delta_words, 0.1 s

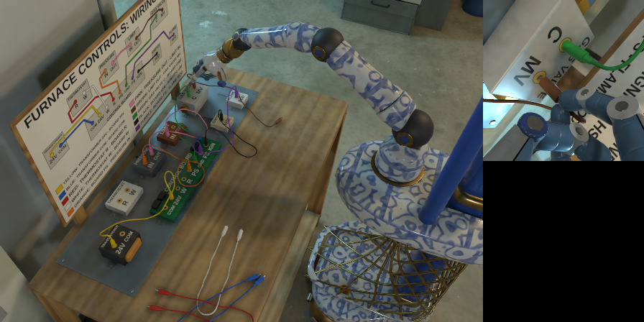R -161 1127 1306, -69 72 5, -72 -69 12, 12, tips 0 29 102, 7 0 142, -6 0 141. Base. Camera 2071, 1 77 63, 100 -1 0

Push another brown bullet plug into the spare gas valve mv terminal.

R down 2 tipaway 0 open 1t500499499i486499492m514497491 B500500500
